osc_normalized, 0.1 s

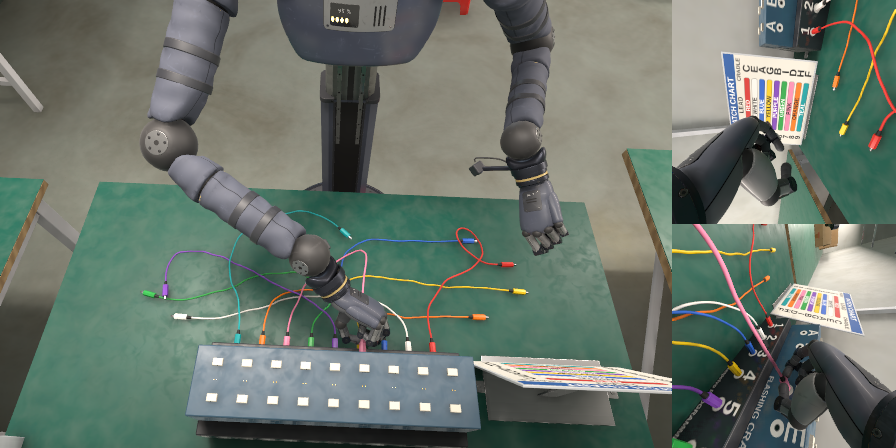R 595 26 925, 65 -1 -76, 1 100 0, 2, tips 17 35 106, 19 58 108, 7 45 62, -10 43 56, -22 42 51. L 382 408 977, 20 67 -72, -96 28 0, 9, tips 18 -29 106, 18 -64 107, 7 -43 74, -10 -40 66, -21 -39 59. Base. Camera 791 -37 1760, -49 1 -87, -2 100 2

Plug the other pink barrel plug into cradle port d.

[0.005, -0.002, -0.002, 0.000, 0.000, 0.000, 1.00, 0.000, 0.000, 0.000, 0.000, 0.000, 0.000, 0.000, 0.000, 0.000, 0.000, 0.000, 0.000, 0.000, 0.000, 0.000, 0.000, 0.000, 0.000, 0.000, 0.000, 0.000, 0.79, 0.000, 0.000, 0.000, 0.000, 0.000, 0.000, 0.000, 0.000, 0.000, 0.000, 0.000, 0.000, 0.000, 0.000, 0.000, 0.000, 0.000, 0.000]
